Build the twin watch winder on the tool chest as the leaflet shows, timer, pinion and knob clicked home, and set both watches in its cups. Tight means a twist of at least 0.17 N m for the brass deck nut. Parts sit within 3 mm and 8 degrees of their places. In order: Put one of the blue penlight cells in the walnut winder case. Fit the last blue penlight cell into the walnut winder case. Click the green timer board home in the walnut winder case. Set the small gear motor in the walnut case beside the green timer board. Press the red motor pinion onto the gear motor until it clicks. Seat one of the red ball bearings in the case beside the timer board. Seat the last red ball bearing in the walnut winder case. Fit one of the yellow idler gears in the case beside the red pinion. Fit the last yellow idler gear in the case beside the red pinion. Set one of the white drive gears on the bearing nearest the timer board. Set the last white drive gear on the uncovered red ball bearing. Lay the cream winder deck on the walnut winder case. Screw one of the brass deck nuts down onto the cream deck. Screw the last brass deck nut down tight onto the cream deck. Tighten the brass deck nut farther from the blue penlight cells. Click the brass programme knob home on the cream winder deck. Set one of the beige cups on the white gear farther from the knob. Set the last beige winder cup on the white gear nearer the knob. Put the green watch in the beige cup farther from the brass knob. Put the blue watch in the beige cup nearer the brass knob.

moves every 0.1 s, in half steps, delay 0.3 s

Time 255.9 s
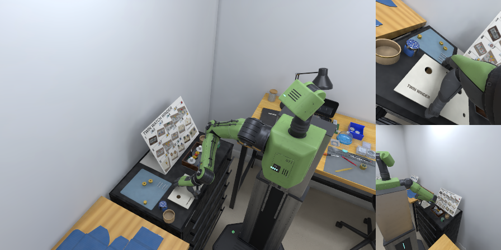C540 R499804470500600500412500547096t514479618i521614618m504611623r488613618e540741530

R500446500e497452501
R500450500e498454499
R500454500e500456500
R500454500e500456500
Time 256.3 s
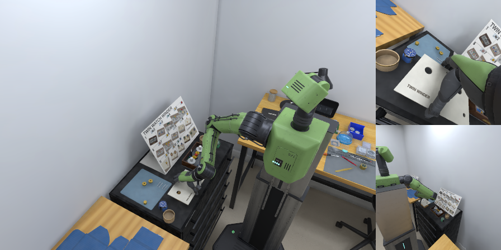C540 R500794470499600500412499547096t515479618i521614618m504611623r488613618e539734530

R500454500e500456500
R500460500e503458499
R500474500e504468499
hold
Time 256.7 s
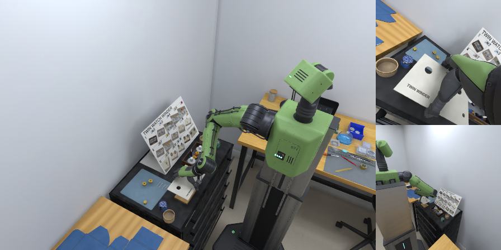C540 R500784470499600500412499547096t515479618i521614618m504611623r488613618e539724530

R500498500m500491502r500494502
hold
hold
hold
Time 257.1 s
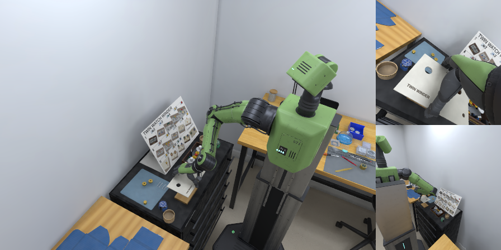C540 R499780470500600500412500547096t515479618i521614618m504611623r488613618e540717530

B500500496
B500500487
B500500474
R501500503 B500500461
R501500503500502500500 B500500450
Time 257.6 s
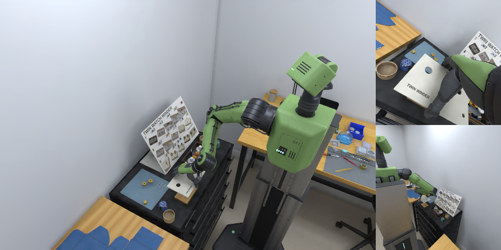C540 R499780471500600500412500547096t516479618i521614618m504611623r487612618e541717531

B500500440
R502498500 B500500433
B500500427
B500500423
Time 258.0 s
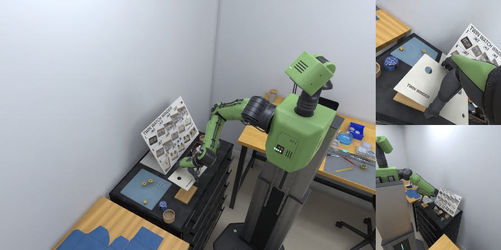C540 R501780483500600500417500556096t516479618i521614618m504611623r487612618e548717537

B500500422
B500500422
B500500424
B500500428
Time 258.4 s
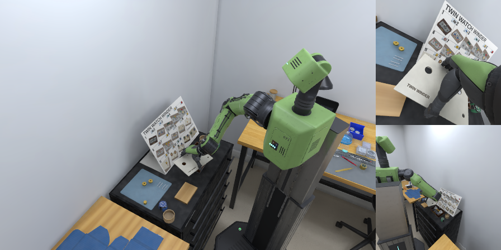C540 R509780507500600500432500573096t516479618i521614618m504611623r487612618e566717550

B500500435
B500500443
B500500454
B500500465
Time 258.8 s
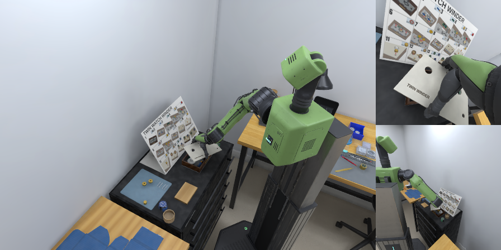C540 R524780532500600500452500588096t516479618i521614618m504611623r487612618e592717560

B500500477
Rt496510503r501494502 B500500489
R497500497
hold
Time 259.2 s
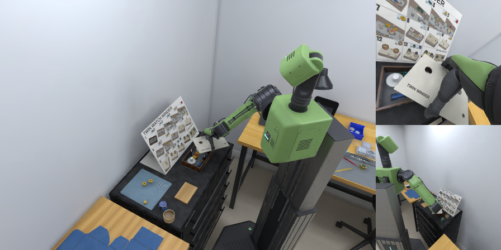C540 R534780542500600500463500593096t516479618i521614618m504611623r487612618e602717562

R499498498
hold
hold
hold
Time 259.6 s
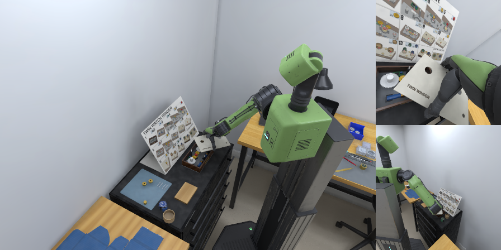C540 R535780543500600500464500593096t515478618i521614618m504610623r488612618e604718562

R492504497499492498500
R484508493499484498500
R479514489497476497500
R475516486497472497500
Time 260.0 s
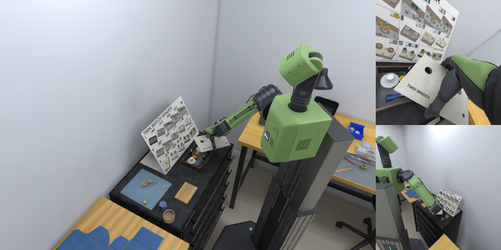C540 R535780543500600500462500593096t515478618i521614618m504610623r488612618e604718562

R473518485497470497500
R473518485497468499500
R471518486497468499500
R472518487500468500500
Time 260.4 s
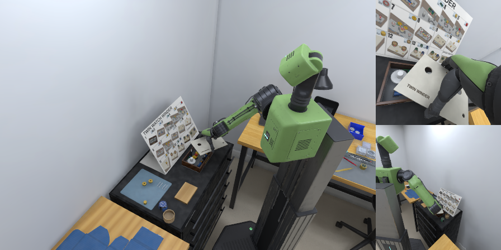C540 R530783541502600499447502585096t515478618i521614618m504610623r488612618e604719561

R473518487500468500500
R473520487501468502500
R473522487501468502500
R473522487501470504500t498511503
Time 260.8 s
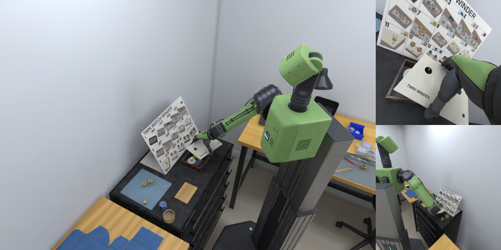C540 R523787538504600499427504568096t515478618i521614618m504610623r488612618e603721559

R479526489499476503500
R486526492499484503500
R492516497500492500500
hold
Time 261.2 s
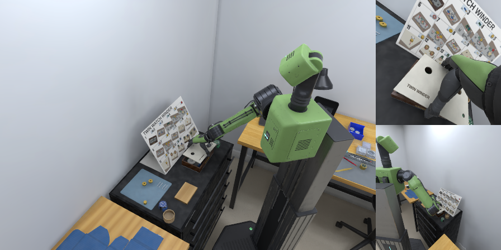C540 R518792535503600500415502552096t515479618i521614618m504611623r488612618e603724556

R500498500500500500500
hold
R502500499
R502506499
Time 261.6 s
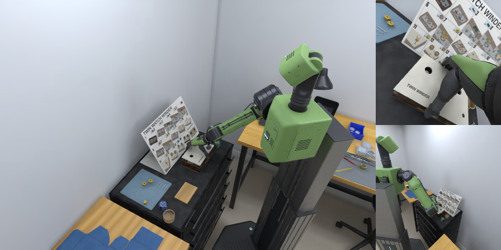C540 R517795535502600500412502547096t515479618i521614618m504611623r488612618e603726554

R502510499
R499512498500498500500
R499510498
hold
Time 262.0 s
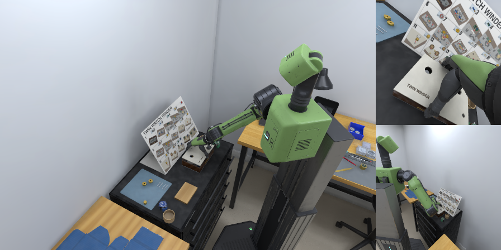C540 R517796535502600499412503547096t515479618i521614618m504611623r488612618e603727554

R500500500500500500500
hold
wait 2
R500506500
R500514500499500498500
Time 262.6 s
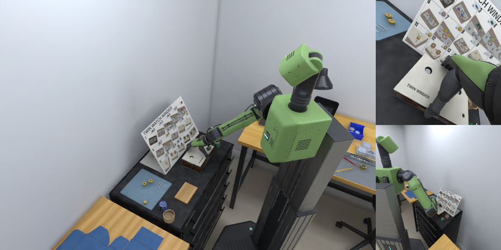C540 R517798535503600499411503546096t515479618i521614618m504611623r488612618e603727553

R499518498
R502518499
R502516499
hold
hold
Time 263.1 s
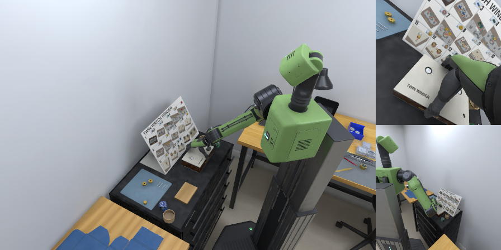C540 R517799535503600499411503546096t516479618i521614618m504612623r488612618e603728552

R498500501
hold
hold
hold
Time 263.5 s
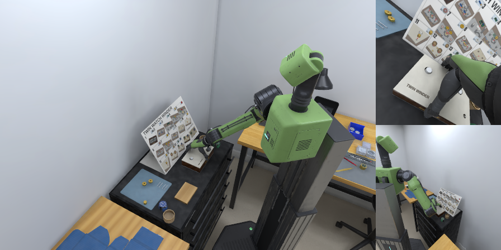C540 R517800535503600499411503546096t516478618i521614618m504612623r488612618e603729551

Rt495511504i501496502
R500504500t498507502i501497501m500494501r500497501
R502506499t499502500i500499500m500499500r500499500
R505508496t500500499i500502499m500501499r500501499
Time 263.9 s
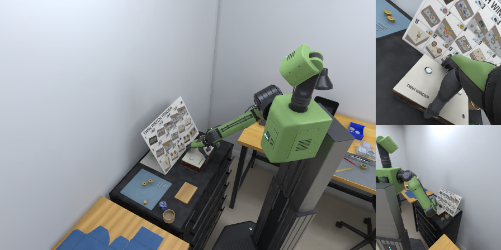C540 R517800535503600499411503546096t516478618i521613619m504611623r488611619e603729551

Rt500498499i500503498m500503498r500503498
Rt504496498i500504498m500503498r500503498
Rt500495497i500505496m500506496r500507495
Rt498497497i500505497m500508494r500507496
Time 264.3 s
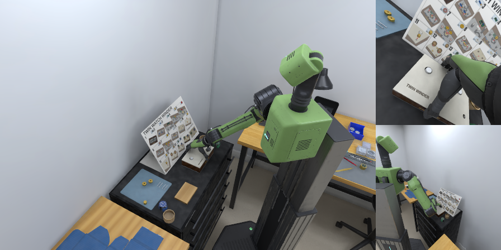C540 R517801535503600499411504546096t517477617i521615618m504613622r488613618e603729551

Ri500502499
R500500500t498501500m500503498
Rr500501499
hold
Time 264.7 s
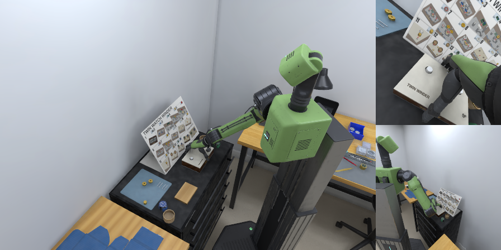C540 R517801535504600499411504546096t517472614i521620614m504619618r488619614e603729550

hold
R500494500
R500478500500506500500
R500464500500512500500
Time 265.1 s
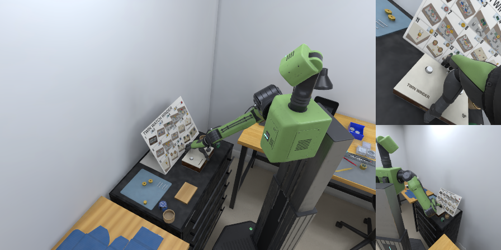C540 R517801535504600499411504546096t515473614i521620615m504622616r487621612e603729551

R500452500501516502500
R502454499501516502500
R502472499
hold
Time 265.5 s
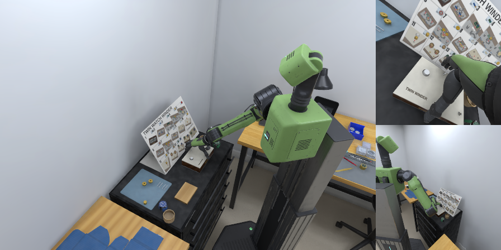C540 R517794535503600499415503553096t515473614i521620615m504622616r487621612e602727554

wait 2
Rt500501501i500499501m500497501
Rt500504503i498496504m499473503r500487504
Rt501509506i496490507m500440489r500449501
Rt498513507i495486508m502431466r502424474
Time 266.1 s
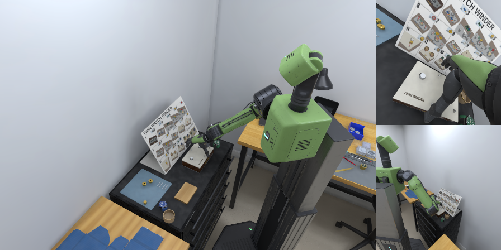C540 R517791535502600499417503556096t515473614i521620615m504622616r487621612e602726555

Rt500511506i496489505m502453461r502438454
Rt502507503m502481473r503471457
Rt501503502r501494480
Rm500498493r500499493
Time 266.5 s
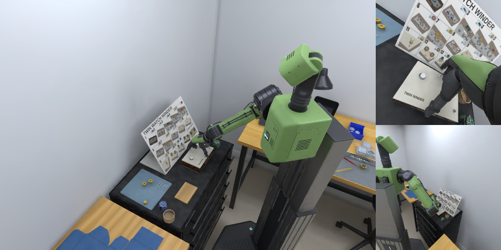C540 R517791535502600499417503556078t514485622i516608623m505549589r489546591e602726555

Rm500499495r500499495
Rr500500496
hold
hold
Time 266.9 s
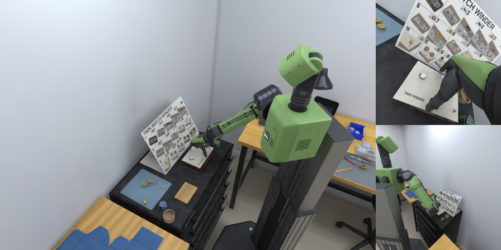C540 R517791535502600499417503556069t515488623i515602625m506544575r490540568e602726555

R493502477497496499500t500512501i500494500
R487504449494490500500t500517501i500489500
R477506425491484499500t500516501i500489500
R470508411491480499500t500514500i500489500
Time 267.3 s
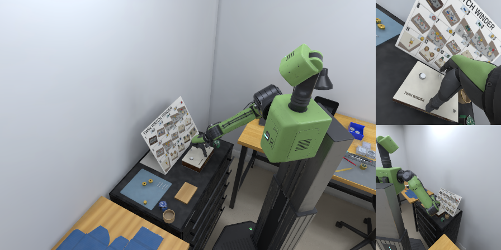C540 R517791533503600498417503555067t515491623i515601625m506544575r490540566e602727553

R456510410492480501500t500514500i500487500
R446510416493480503500t500513500i500488500
R432510425494480502500t500511500i500488500
R422510436499480503500t500499500i500498500
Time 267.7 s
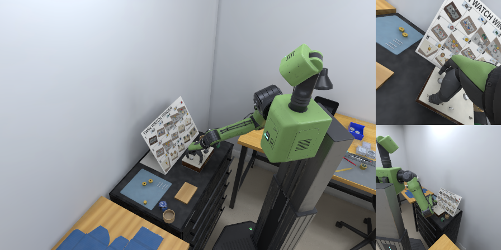C540 R510793516503600492410506544038t515511624i515585626m506544575r490540566e600739538

R413508446501480504500t500505499i500493499m500500498r500500499
R408506456503482503500t500502500i500495500m500500499r501500500
R405504464503484503500m501500500
R403504471503484503500t500499500i500501500m500500501r500500501
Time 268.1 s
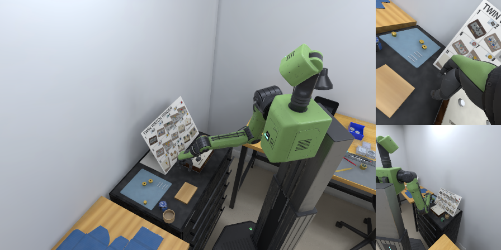C540 R496795503503600491405505531027t515518624i515576625m506543574r490540566e591746525

R401504476506484504500t500507499i500493499m500500499r500500499
R400502479506486504500t500502500i500499500m500500501r499500500
R401502483505488502500t500504500i500495500m500500499r500500499
R404506486505488502500t500498501i500503501m500500501r500500501
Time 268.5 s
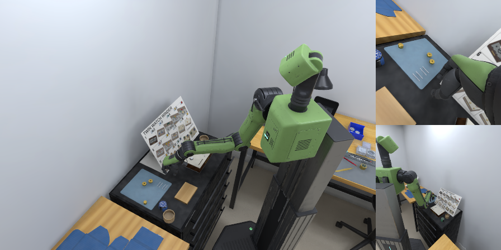C540 R473796495502600496402502518020t515522624i515571625m506543574r490540566e568747511

R426514492505490502500
R454518497503494503500
R480514499
R496504500501498502500
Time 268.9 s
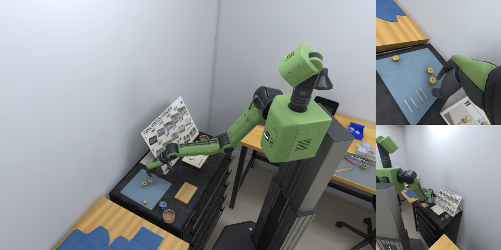C540 R453798492501600500400501509018t515523624i515570626m506543574r490540566e549741503

hold
hold
hold
hold
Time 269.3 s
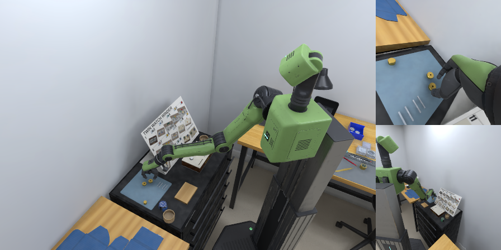C540 R450799492500600500400500507019t515523625i515571626m506543574r490540566e546739502

R499500503
hold
hold
hold
R500518500
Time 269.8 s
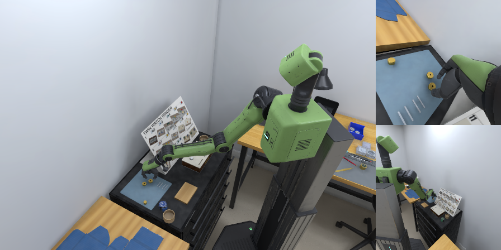C540 R450800492500600500400500507019t515523625i515571626m506543574r490540566e546739502

R500534500
R500538500
R500528500500498500500
R500516500
hold
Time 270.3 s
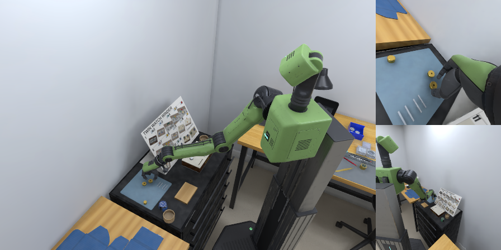C540 R450804492500600500400500507019t515523625i515571626m506543574r490540566e545738502

R500500500
hold
Rt500505500i500494500
Rt500506500i500493500
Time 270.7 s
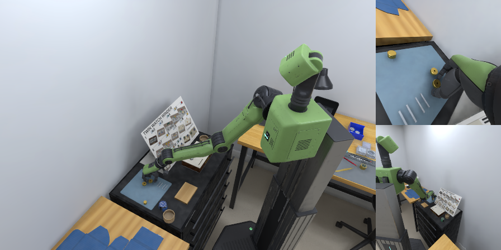C540 R450807492500600500400500506019t515523625i515571626m506543574r490540566e544738501

Rt500506500i500493500
Rt500505500i500492500
Rt500500499i501492500
Rt500503499i500494498r500500499
Rt500508498i501491497m500500498r500500498
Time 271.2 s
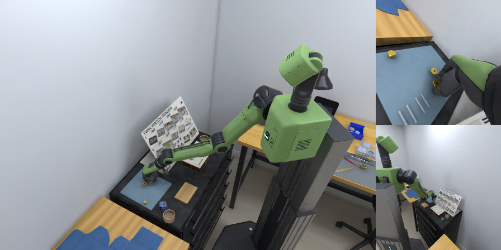C540 R450807492500600500400500506011t515528625i515565626m506543574r490540566e544738501

Rt501514497i501489496m500500497r500500497
Ri502489496r500500497
Rt502514496i502488496m500500497r500500497
Rm500500497r500500497
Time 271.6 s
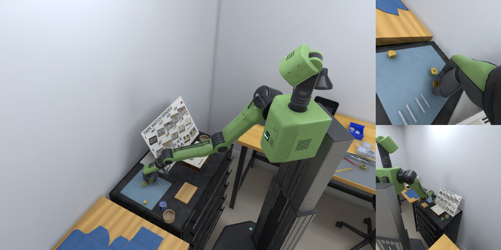C540 R450807492500600500400500506010t515528624i515562626m506544573r490540565e544738501

Rm500500497r500500497
Rt501513497m500500497r500500497
R500496500
R502480499500502500500m500500497r500501497
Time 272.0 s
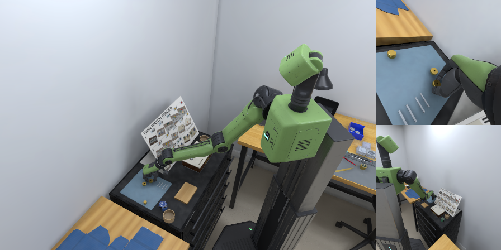C540 R450807492500600500400500506009t515529624i515562626m507544569r490541561e544738501

R509464501
R541462506497506499500m500500497
R577470511496512495500r500501499
R598480516494514496500
